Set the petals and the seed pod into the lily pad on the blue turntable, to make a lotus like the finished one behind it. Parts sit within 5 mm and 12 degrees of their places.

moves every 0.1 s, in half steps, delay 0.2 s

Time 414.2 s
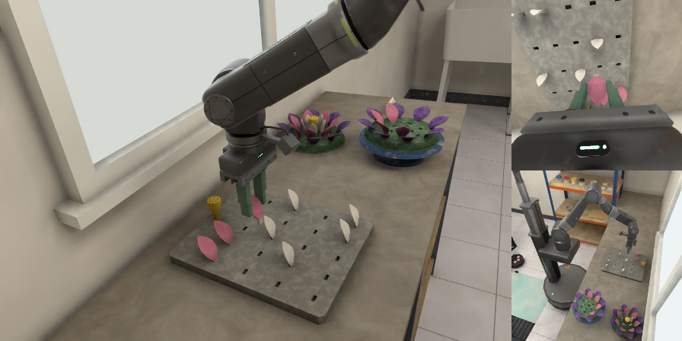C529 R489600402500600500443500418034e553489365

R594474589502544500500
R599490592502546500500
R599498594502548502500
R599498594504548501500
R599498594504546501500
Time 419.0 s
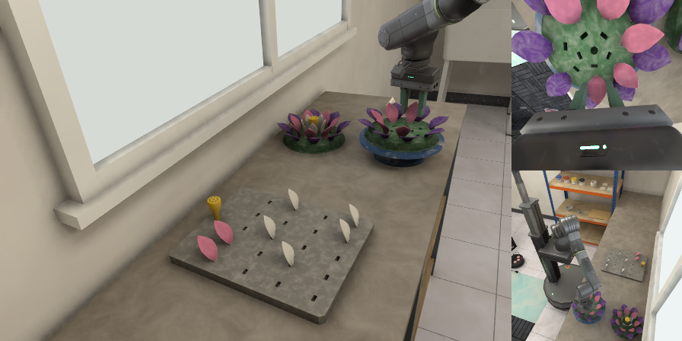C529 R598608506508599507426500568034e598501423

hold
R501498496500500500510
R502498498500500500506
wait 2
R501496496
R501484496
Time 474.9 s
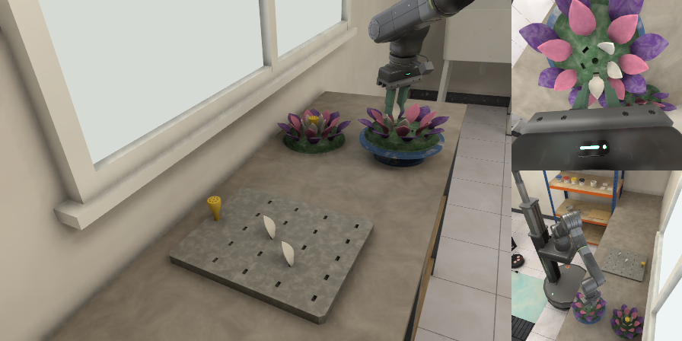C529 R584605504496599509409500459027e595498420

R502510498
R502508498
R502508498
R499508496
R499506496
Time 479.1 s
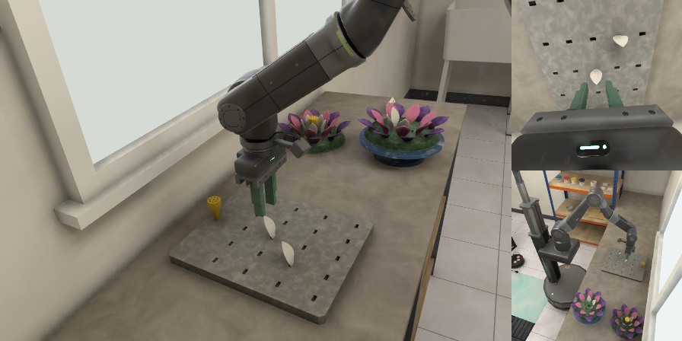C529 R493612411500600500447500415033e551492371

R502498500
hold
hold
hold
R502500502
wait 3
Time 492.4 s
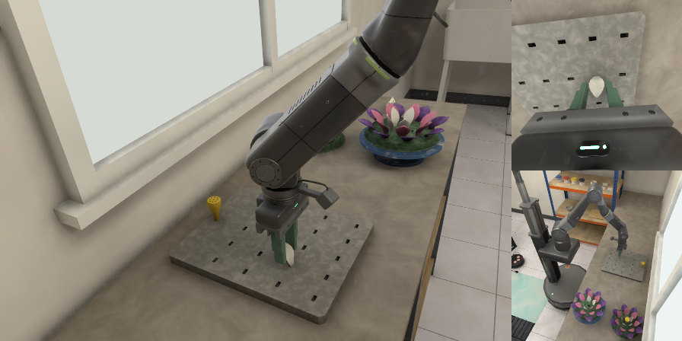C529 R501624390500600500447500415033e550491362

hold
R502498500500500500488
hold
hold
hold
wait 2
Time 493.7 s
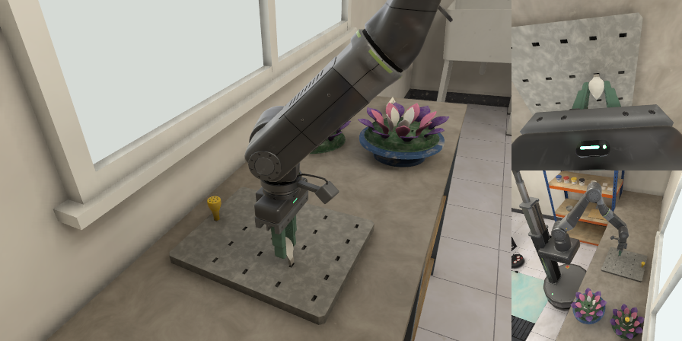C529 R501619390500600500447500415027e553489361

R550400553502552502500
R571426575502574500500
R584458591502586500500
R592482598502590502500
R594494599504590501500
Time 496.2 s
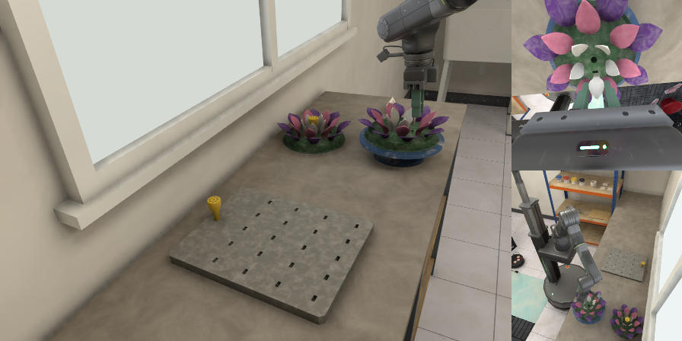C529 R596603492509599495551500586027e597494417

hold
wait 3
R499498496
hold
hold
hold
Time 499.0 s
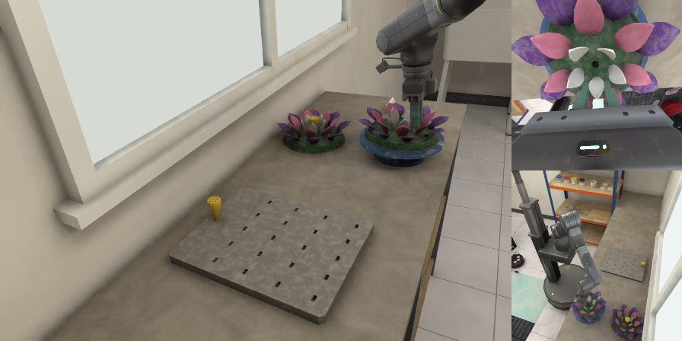C529 R595609491509599495551500586027e597497419

hold
hold
R500490498
R500476498
R490456492500494500500
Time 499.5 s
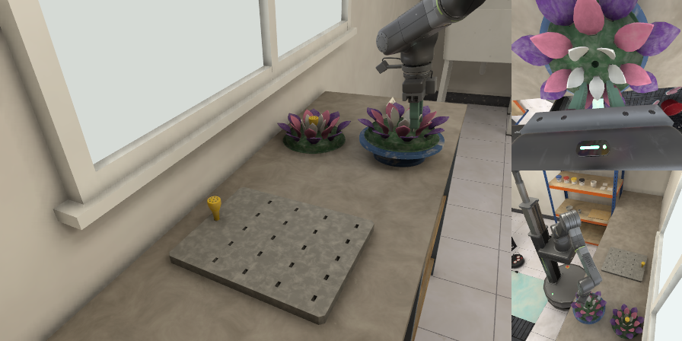C529 R596609491509599495551500586036e597497419

R472436483500486500500
R449438470500468498500
R426460460500442498500
R415482454500422498500
R415494454500414498500
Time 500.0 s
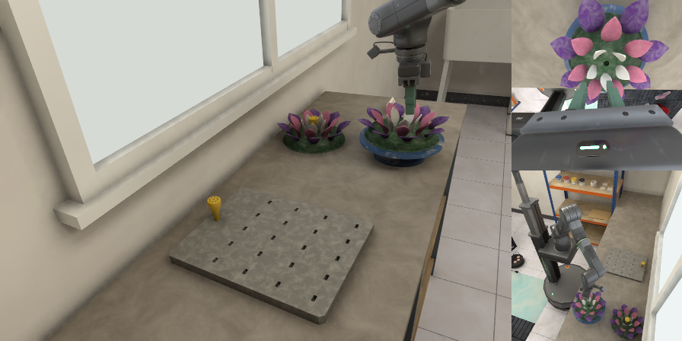C529 R588597487511599496534500594036e595491412

R417498456499412496500
R418500458500414498500
R416498458502414498500
R417496456502412498500
R417498454502412500500
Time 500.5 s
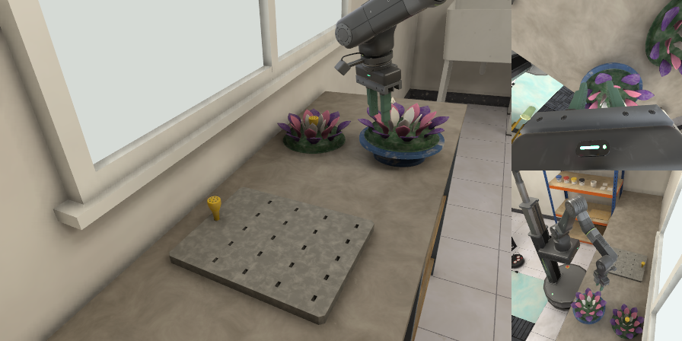C529 R564596475513599506456500590036e585486401

R415498456502414500500
R414498458502414500500
R413498457502412500500
R415498454502412500500
R415498454502414500500
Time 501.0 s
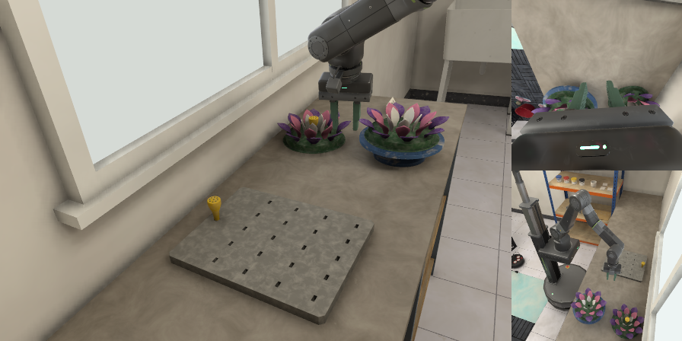C529 R541595464505599516404500529036e577484391

R413498455502414502500
R413500455503412504500
R413500453502412502500
R410498451502414502500
R404498448500426502500
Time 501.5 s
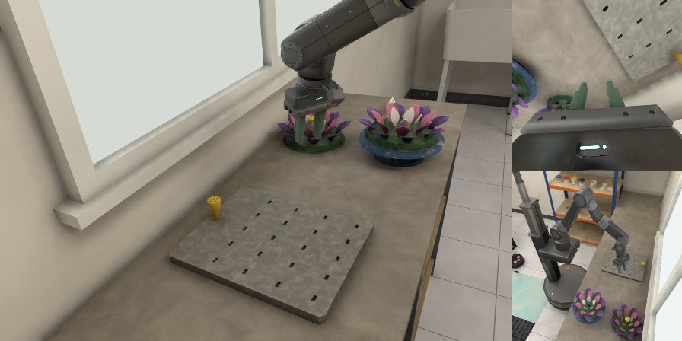C529 R517596452490598517414500449036e571484384

R394498442500446502500
R387502439500468502500
R387504437500486502500
R393516444
R400534451
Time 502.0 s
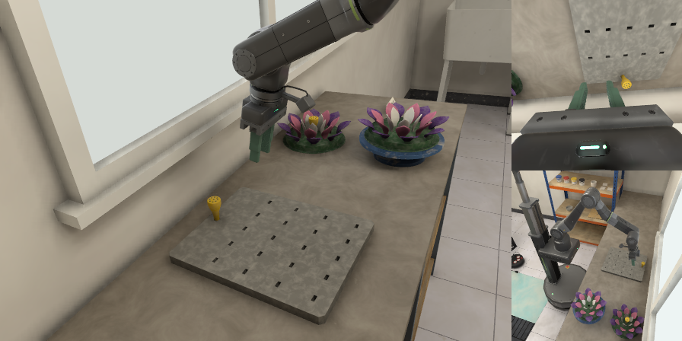C529 R489596437483598510450500413036e560489379

R417548466
R445556483
R473550495
R490536500
R498518500
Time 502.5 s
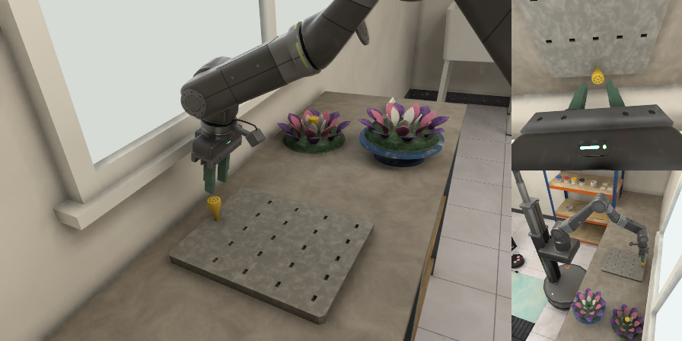C529 R467607428483598510450500413036e544501376

R502506502
hold
hold
hold
hold
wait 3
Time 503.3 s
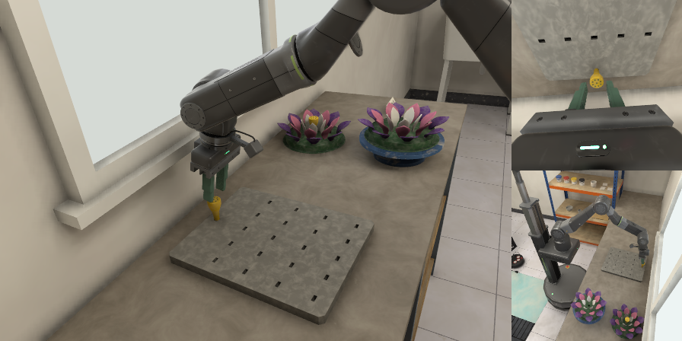C529 R466611428482598510450500413036e541505377

R502498502
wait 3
R500508500
R498518500
R496526503
R496526503
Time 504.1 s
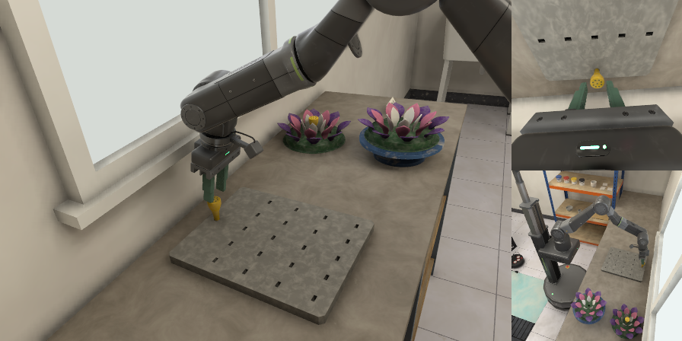C529 R466613428482598510450500413036e541505377

R498522502
R498516502
hold
hold
hold
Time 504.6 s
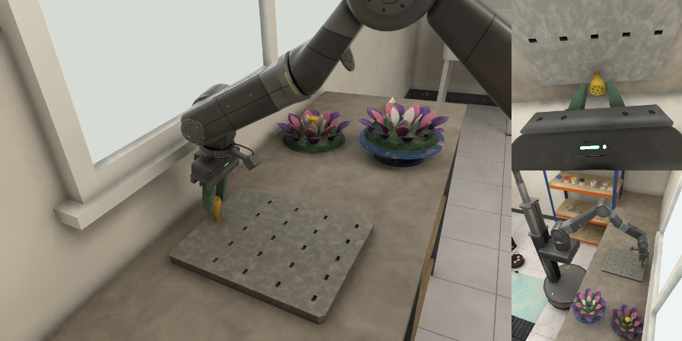C529 R465619429482598510450500413036e538509379

hold
R502498500500500500487
hold
hold
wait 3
R502496500
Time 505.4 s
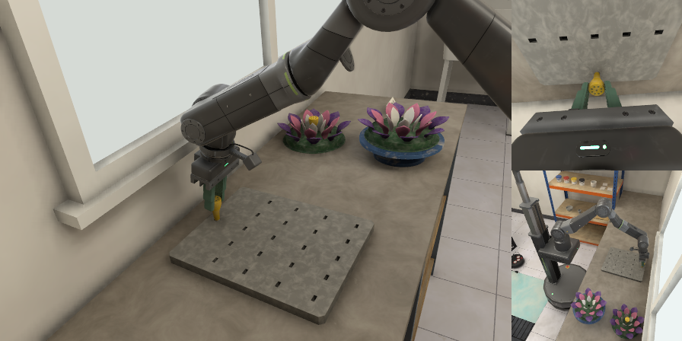C529 R465619429482598510450500413028e538509379

R502482498
R504462497
R511430494
R521402492
R538386498
R559388510
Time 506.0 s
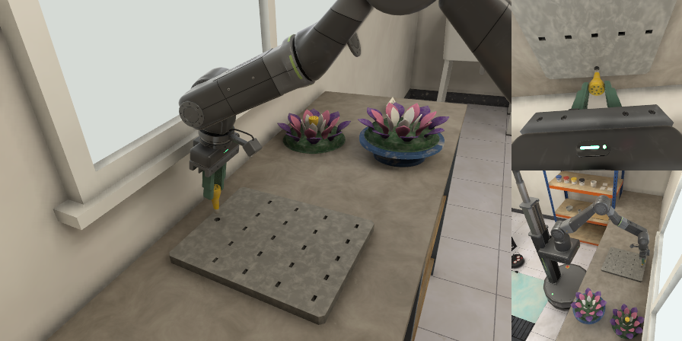C529 R466608428482598510450500413028e541505377

R586412531
R606442550
R615470562
R618488566
R618498568
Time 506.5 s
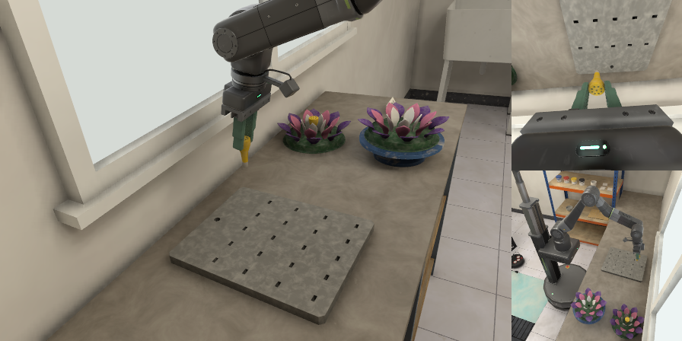C529 R487585436482598510450500413028e559488376

R618498568
R618498568
R618498568
R618498568
R618498568500498500500
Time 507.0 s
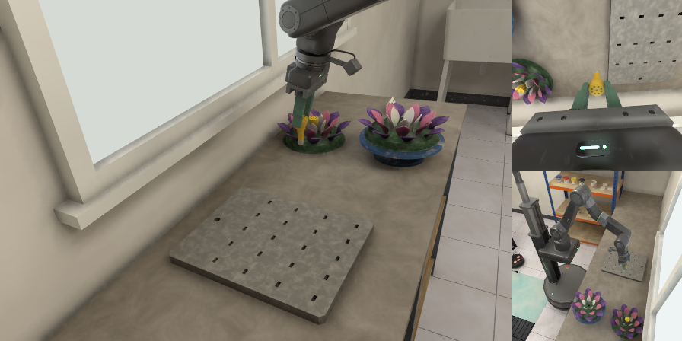C529 R518585455482598510450500413028e575481383

R618500568
R616500566
R616498566
R618498566
R618498568502498498500
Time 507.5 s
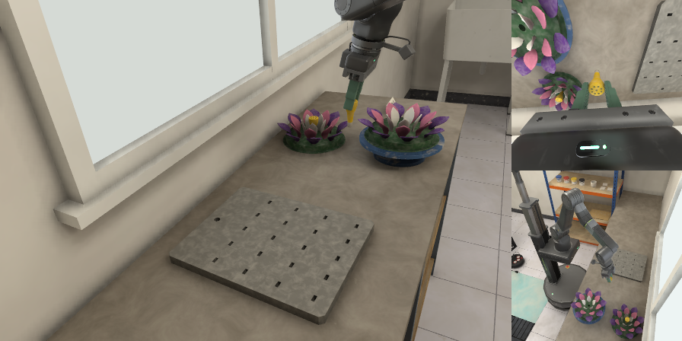C529 R550585473481598510451499413028e588480392

R616500566
R611510563
R599526555
R567546537
R534558517
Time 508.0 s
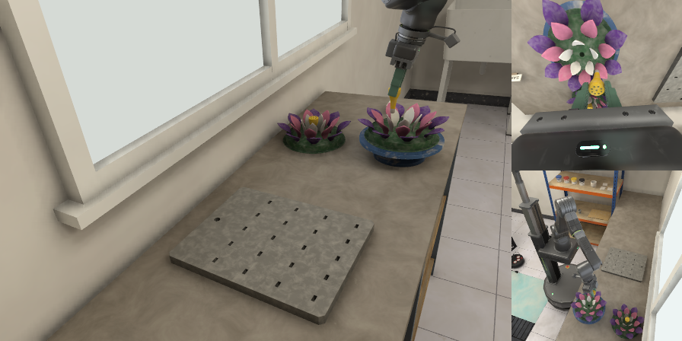C529 R581587492482598510452500412028e600483404

R511550504
R502530498
R501512496
hold
hold
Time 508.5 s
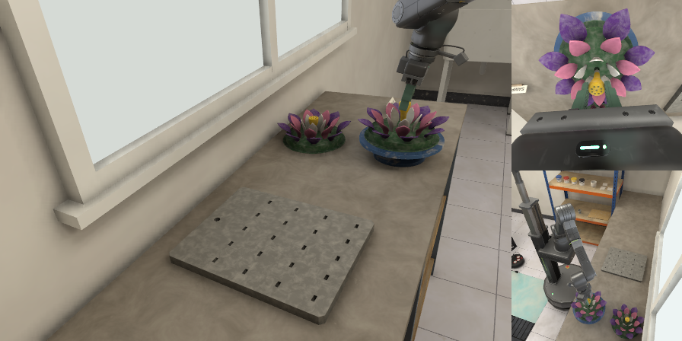C529 R588599496482598510452500412028e602489412

R500498498
hold
hold
R499498496
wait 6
R500500498
R498504500
R498506500
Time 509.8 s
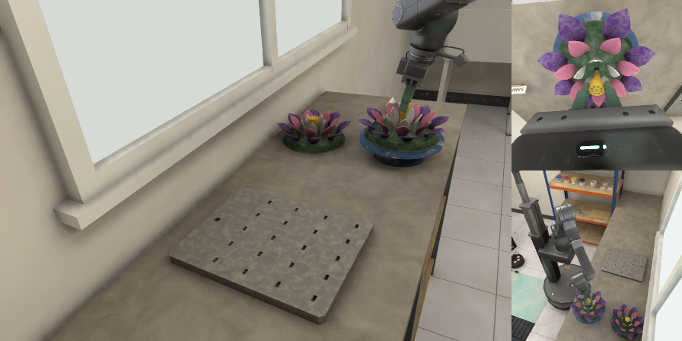C529 R588599496482598510452500412028e602489412

R500508498
R502510498
R502510498
R502510498
R500508498
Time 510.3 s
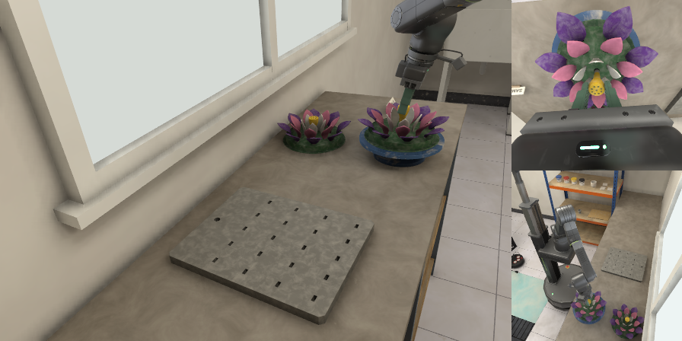C529 R587601496482598510452500412028e602490414

R500506498
R499504496
R501504496
hold
hold
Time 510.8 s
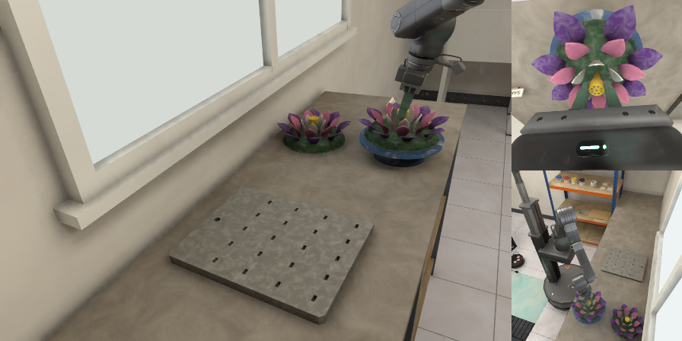C529 R587604496482598510452500412028e601491415

R500498498500500500514
hold
hold
R502498498
hold
hold
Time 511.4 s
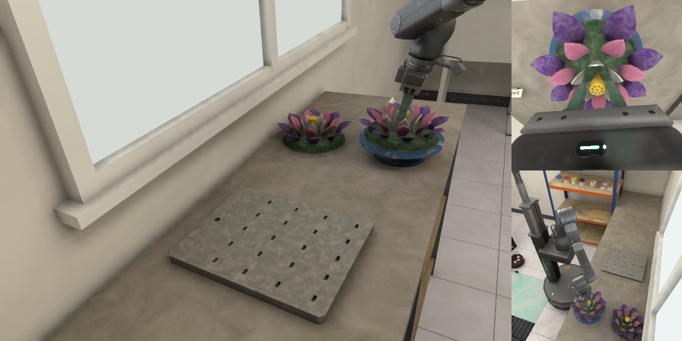C529 R587604496482598510452500412042e601492415

hold
R500488498
R500472498
R501440496
R501410496
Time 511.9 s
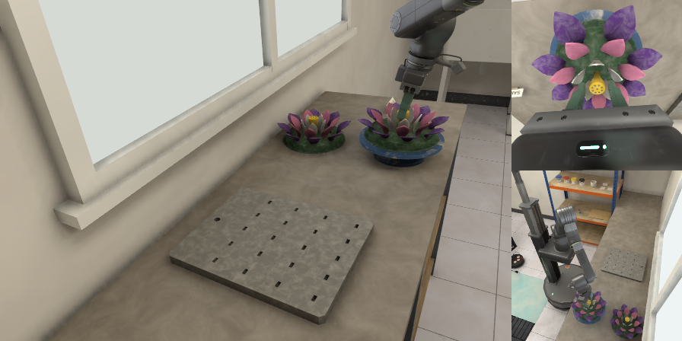C529 R587603496482598510452500412042e601491415

R508394478
R513398452
R517420435
R518452431
R515476444
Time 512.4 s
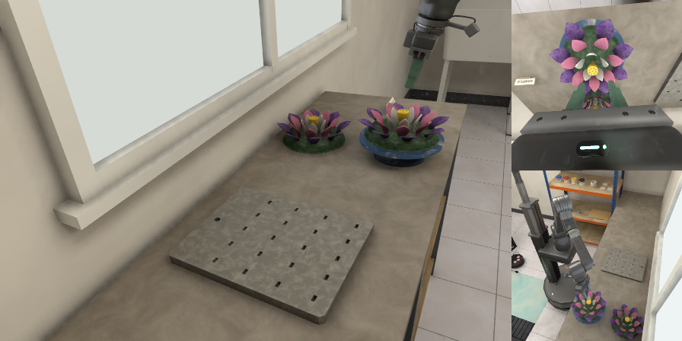C529 R589579490482598510452501412042e605481402

R510488461
R504494481
R502498491
hold
R500498498
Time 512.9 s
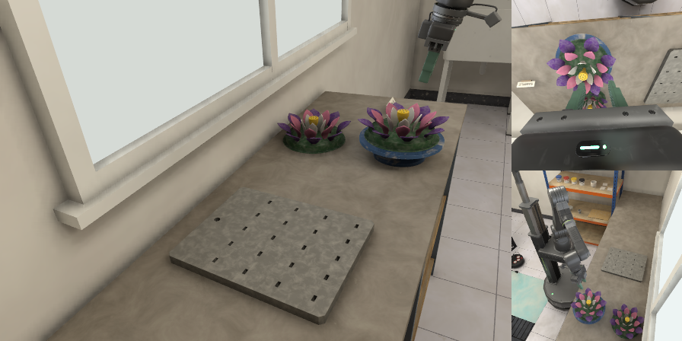C529 R592574479482598510452500412042e608474391

hold
hold
hold
hold
hold
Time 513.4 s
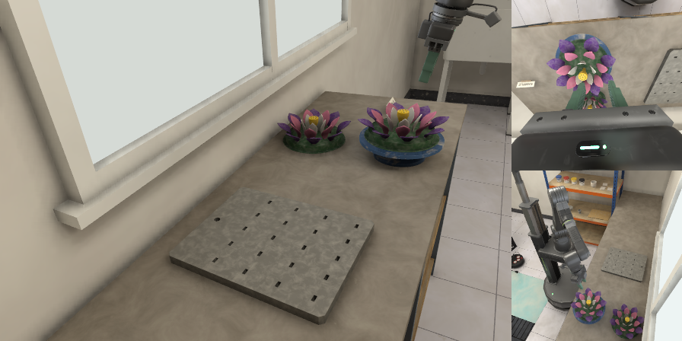C529 R592574479482598510452500412042e608474391

hold
hold
hold
hold
hold
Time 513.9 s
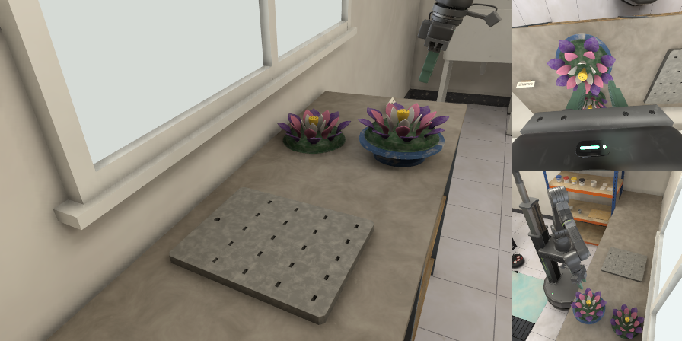C529 R592574479482598510452500412042e608474391

hold
hold
hold
hold
hold
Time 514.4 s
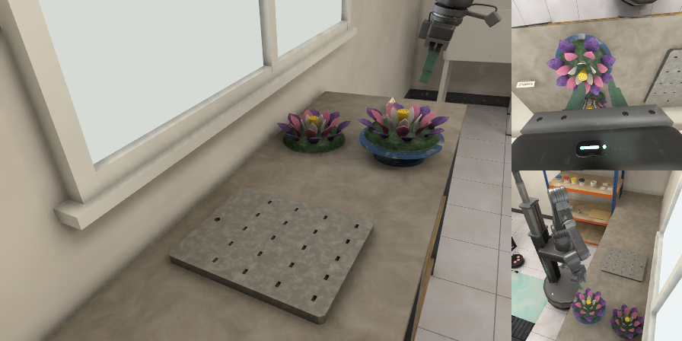C529 R592574479482598510452500412042e608474391

hold
hold
hold
hold
hold
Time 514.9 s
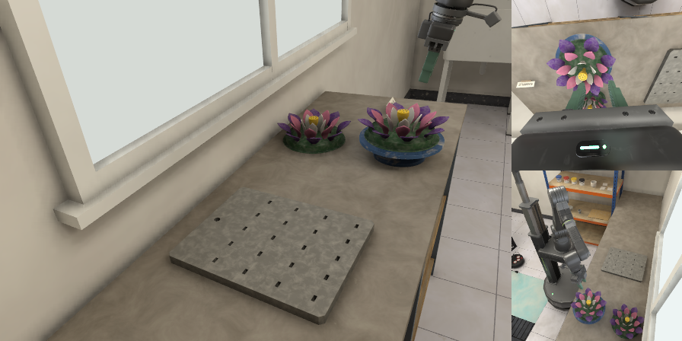C529 R592574479482598510452500412042e608474391

done
